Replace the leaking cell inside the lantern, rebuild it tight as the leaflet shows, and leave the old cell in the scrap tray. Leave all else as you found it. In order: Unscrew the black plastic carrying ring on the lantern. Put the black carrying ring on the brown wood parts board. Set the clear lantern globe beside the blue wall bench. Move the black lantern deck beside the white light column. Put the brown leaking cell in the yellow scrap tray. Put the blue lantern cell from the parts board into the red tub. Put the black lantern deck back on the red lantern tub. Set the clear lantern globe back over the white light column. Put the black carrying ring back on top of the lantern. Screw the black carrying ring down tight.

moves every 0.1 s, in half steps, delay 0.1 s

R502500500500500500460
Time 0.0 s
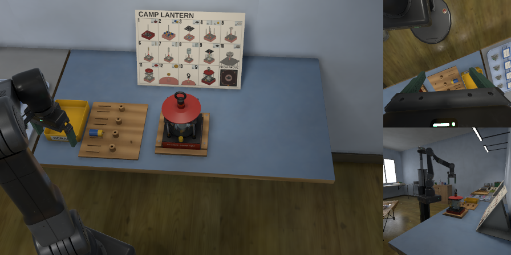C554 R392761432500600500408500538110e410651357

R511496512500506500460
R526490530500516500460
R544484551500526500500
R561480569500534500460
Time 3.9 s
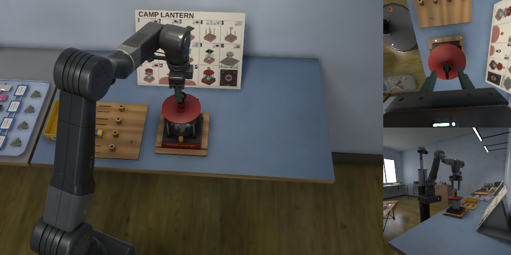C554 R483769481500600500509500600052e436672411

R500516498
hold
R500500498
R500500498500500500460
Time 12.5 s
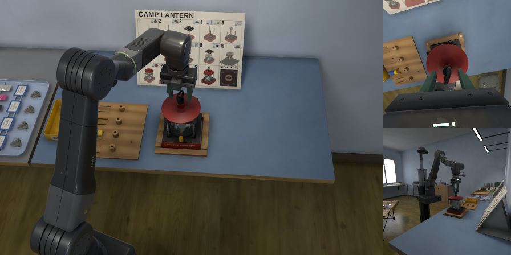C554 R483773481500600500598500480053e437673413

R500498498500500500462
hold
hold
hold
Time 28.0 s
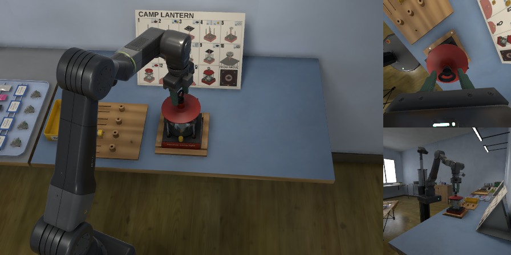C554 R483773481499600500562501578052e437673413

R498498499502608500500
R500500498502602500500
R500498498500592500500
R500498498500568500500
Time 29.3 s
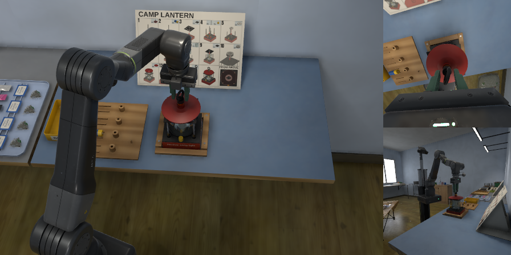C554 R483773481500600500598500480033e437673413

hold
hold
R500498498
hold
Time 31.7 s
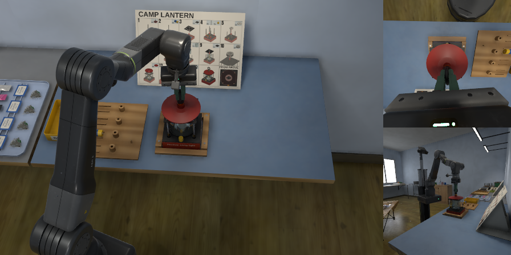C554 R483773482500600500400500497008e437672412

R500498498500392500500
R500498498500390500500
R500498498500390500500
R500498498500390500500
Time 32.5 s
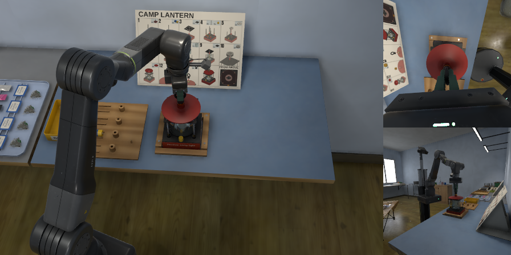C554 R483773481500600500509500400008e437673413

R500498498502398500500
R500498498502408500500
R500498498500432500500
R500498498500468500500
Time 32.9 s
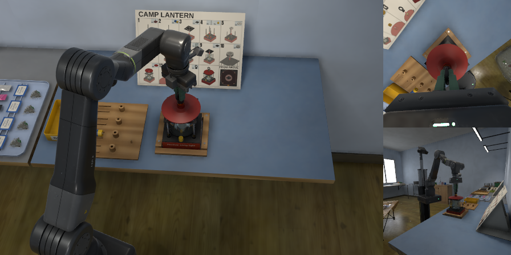C554 R483773481500600500579500438008e437673413

hold
hold
R500498498500500500540
R500498498500500500540
R500498498500500500540
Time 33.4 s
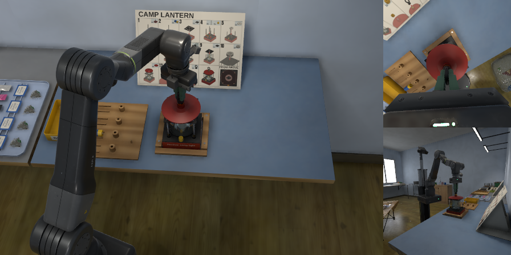C554 R483773481500600500583500445008e437673413

R500498498500500500537
hold
hold
R498500499500504500500
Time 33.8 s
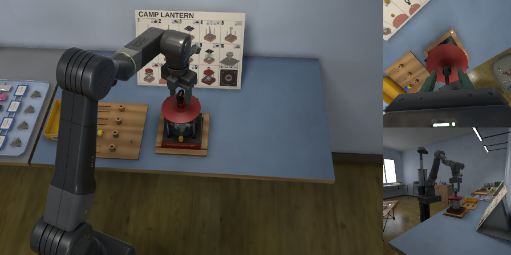C554 R483772481500600500583500445052e437673413

R498500499502530500500
R500498498502560500500
R500498498500582500500
R500498498500594500500
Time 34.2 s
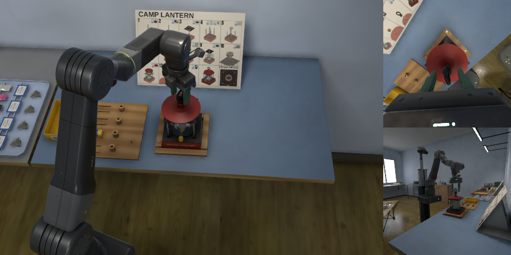C554 R483772481500600500563500422052e437672412

R500498498500598500500
R500498498500600500500
R500498500500600500500
R498498500500598500500
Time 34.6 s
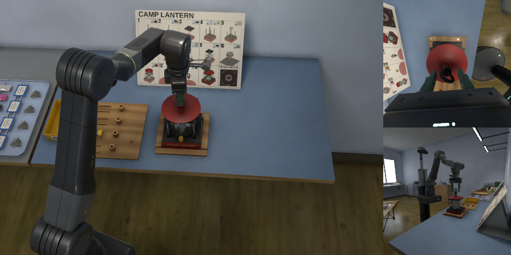C554 R483773481500600500495500400052e437672412

R498498499500598500500
R499500496500600500500
R500500498500600500500
R500498498500600500500
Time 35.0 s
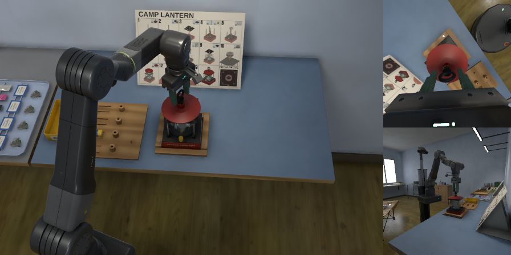C554 R483773481500600500429500430052e437672412

R500498498500598500500
R500498498500598500500
R500498498500600500500
R498498499500598500500
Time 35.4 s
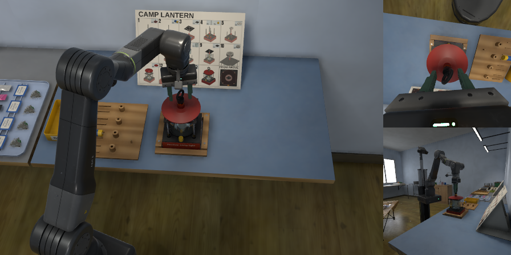C554 R483773481500600500400500496052e437672412

R498498499500588500500
R500498498500574500500
R500500498500544500500
R500500498500516500500
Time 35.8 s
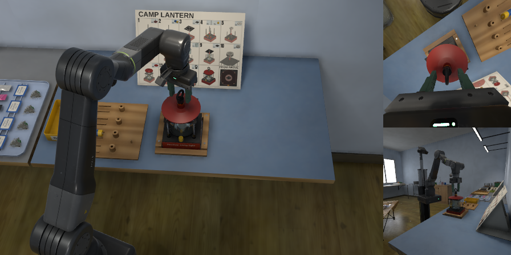C554 R483772481500600500415500553052e437672413

hold
R500498498500500500460
R500498498500500500460
R500498498500500500460
hold
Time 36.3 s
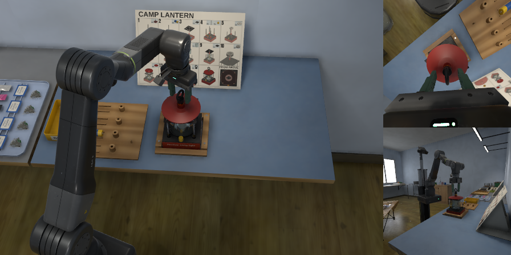C554 R483773481500600500417500556052e437673413

R500498498500498500464
hold
hold
hold
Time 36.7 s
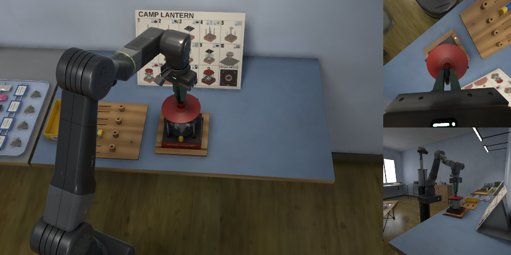C554 R483772481500600499416500555012e437673413

hold
hold
R498500499500496500500
R498500499500466500500
R500500498500432500500
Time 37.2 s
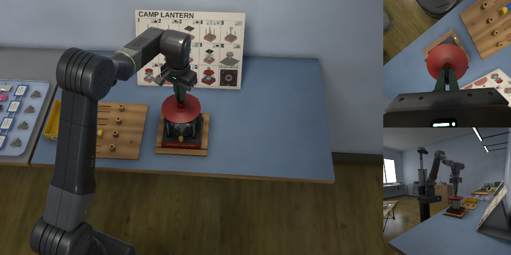C554 R483772482500600500416500554008e437673413

R500500498500408500500
R500500498500396500500
R500500498500392500500
R500500498500390500500
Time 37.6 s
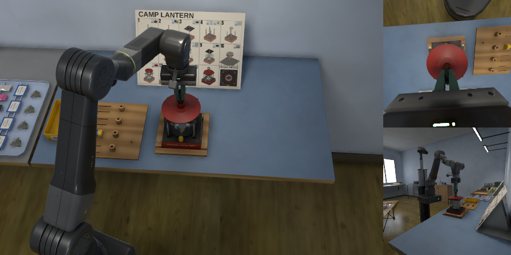C554 R483772482500600500400500505008e437673413

R500500498500388500500
R500500498500388500500
R500500498500390500500
R500500498500390500500
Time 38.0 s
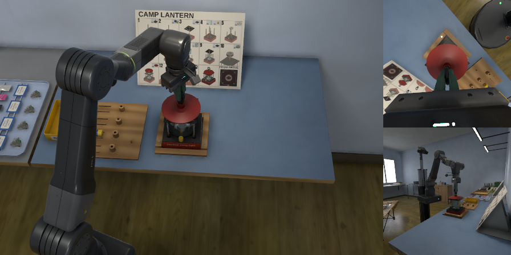C554 R483772482500600500428500430008e437673413

R500500498500390500500
R500500498500390500500
R500500498500400500500
R500500498500416500500
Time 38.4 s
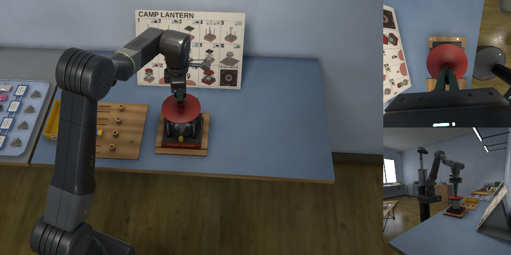C554 R483772481500600500512500401008e437672412

R500500498500450500500
hold
hold
hold
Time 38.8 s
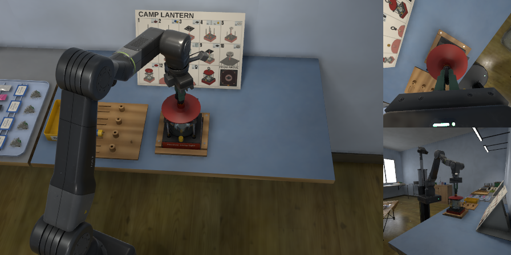C554 R483772481500600500550500413008e437672412

R500484498
R498470499
R498464499500500500500
R500468498
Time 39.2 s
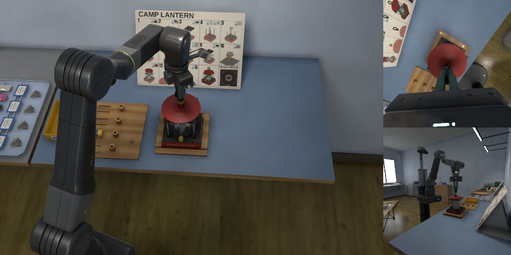C554 R483769481500600500550500413008e436672411

R500480498
hold
hold
R482500503500518500500
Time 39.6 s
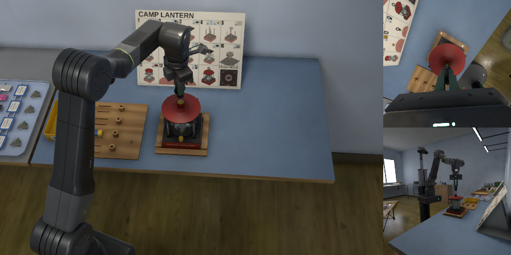C554 R483765481500600500550500413008e436671410

R460500506500538500500
R437498510500560500500
R422496512500574500500
R415498514500582500500
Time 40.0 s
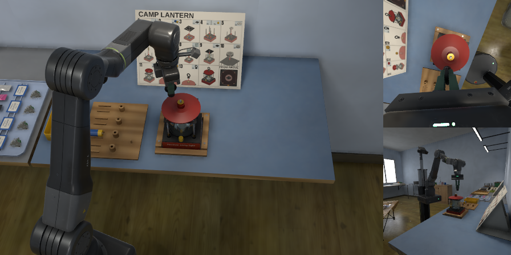C554 R473765483500600500519500402008e432670410

R413500514500586500500
R415508514500586500500
R421518512500586500500
R426540511500586502500
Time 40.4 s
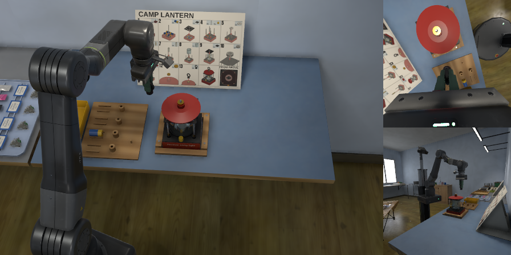C554 R455767487501600500457500410008e424668409

R437560510500584502500
R450580507500576500500
R462592504500570500500
R470600504502562500500
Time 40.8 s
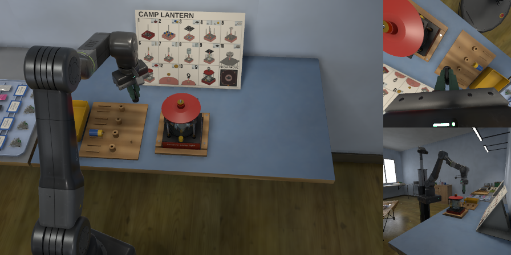C554 R443779489500600499417500444008e419671415

R478602502502558500500
R480600501502554500500
R482594501500550502500
R486574502500538502500
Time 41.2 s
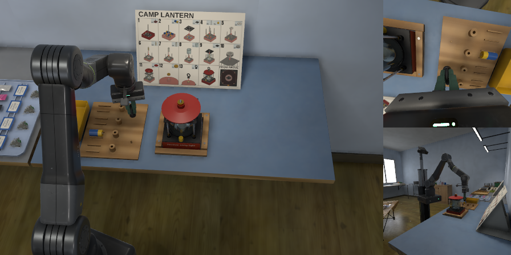C554 R438801490500600500401500484008e417679425

R492554500502526500500
R493536498502514500500
R495528497500508500500
R500524498
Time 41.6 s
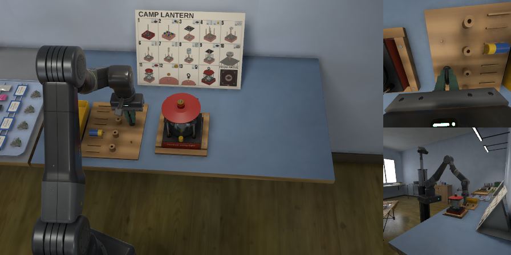C554 R435814490500600500400500506008e416686432

R502522500
R501512498
R500502498
hold
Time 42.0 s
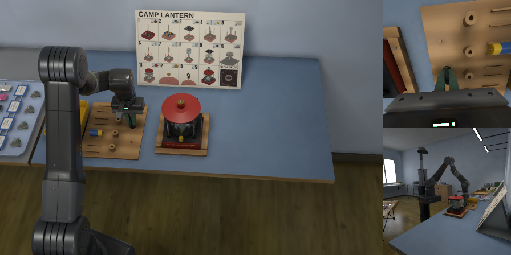C554 R435818490500600500400500507008e416688434

hold
R500500498500500500533
hold
hold
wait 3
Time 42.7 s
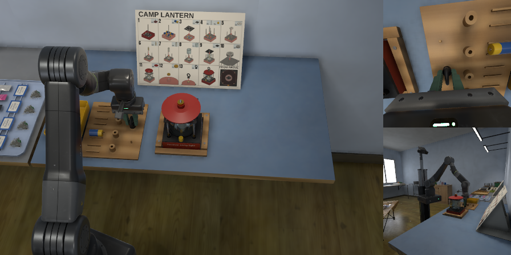C554 R435819490500600500400500507032e416688434

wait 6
R501498498
hold
hold
hold
R501474498
R501446498
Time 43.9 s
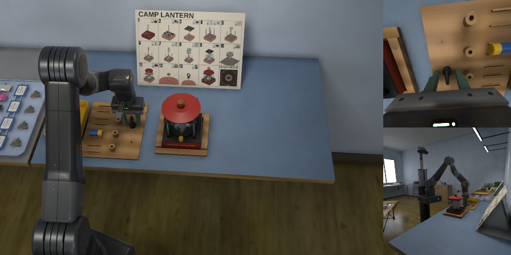C554 R435818490500600500400500507041e416688434

R504420493504504501500
R508412483507512502540
R521426460518530506540
R533452434527548510540
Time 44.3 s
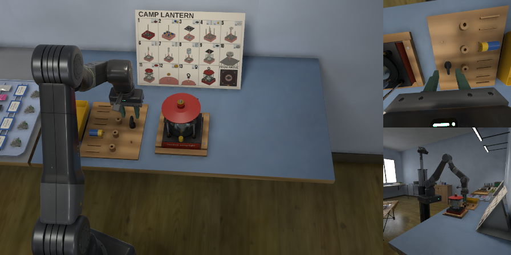C554 R436804489499600502401499511041e416679425

R541474419533560516540
R545486416534562520540
R546490414533562525534
R544488414532560529500
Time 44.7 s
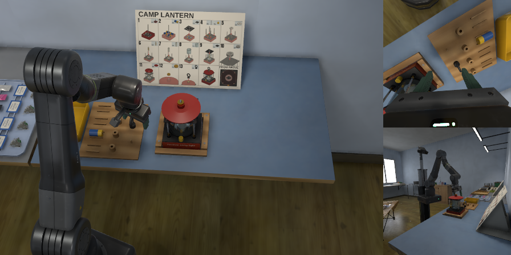C554 R444797473494596526414482548081e422666407

R545490418531558533500
R545490425528554538500
R548492436526550547500
R553494447525548558500
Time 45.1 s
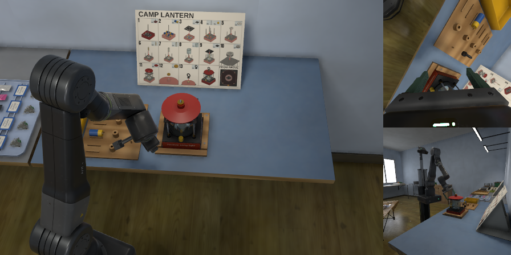C554 R454795456489585551449451571095e433661393

R559496464523544564500
R564498477520538569500
R566502493513532575500
R567504504510526578500
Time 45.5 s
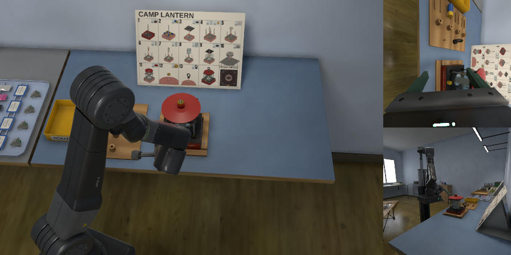C554 R466794447475567570502428569095e454666389

R568508516506518581500
R570508523502512582500
R571508529498508583500
R572508531498504581500
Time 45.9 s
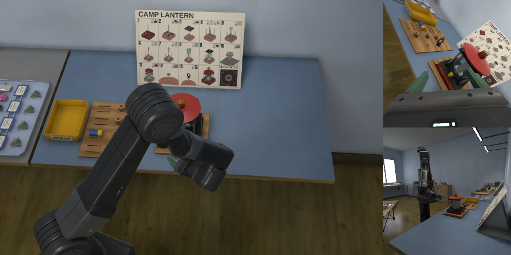C554 R482795450453541578553442562095e478683391

R570508530496500580500
R565506527494496574500
R551504522496496559500
R535502514498496540500
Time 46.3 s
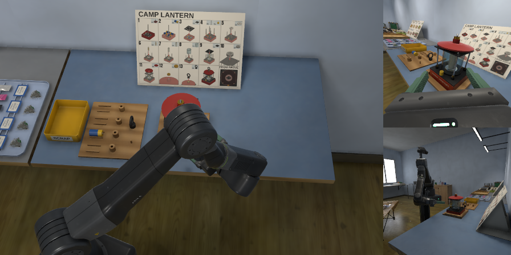C554 R498797456437512577575484564095e496705395

R518500508499498521500
R505498503500500508500
hold
hold
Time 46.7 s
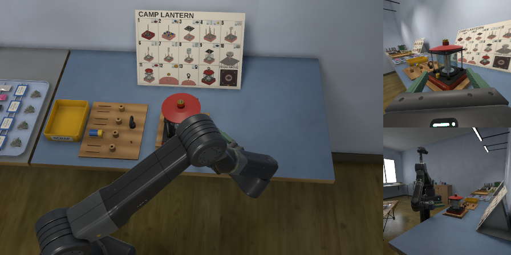C554 R503798458435500576576500565095e500714397

hold
hold
R496498501
hold
R496498501
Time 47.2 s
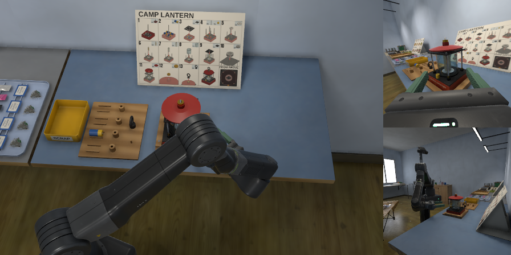C554 R503798459435500576576500565095e500714397

hold
hold
R480498520
R463498542500498500500
R452496556
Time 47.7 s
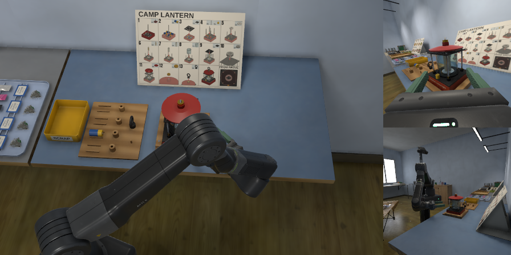C554 R502797459435500576576500565095e499714398

R450496556500498500500
R453496551
R458498546
R462498539
